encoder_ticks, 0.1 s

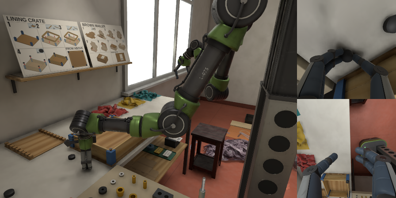R joints 50 4 135 30 -102 153, 377 -474 288, 8 -1 -100, -99 11 -8, 44, tips 0 -31 146, 12 30 146, -12 30 146. L joints 13 17 71 35 -75 108, 591 283 16, -3 4 -100, 59 -80 -5, 22, tips 0 23 144, 12 -16 146, -12 -17 146. Torso joints 679. Base. Camera 76 832 553, 37 -88 -31, -92 -39 2
2614,2099,3584,2389,889,3786,44,0,-31,146,12,30,146,-12,30,146,2197,2242,2857,2445,1200,3274,22,0,23,144,12,-16,146,-12,-17,146,679,0,0,2048

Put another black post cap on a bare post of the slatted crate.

2614,2099,3585,2388,888,3786,44,0,-31,146,12,30,147,-12,30,147,2196,2241,2861,2441,1195,3278,7,0,-5,131,12,5,137,-12,7,135,678,0,0,2048
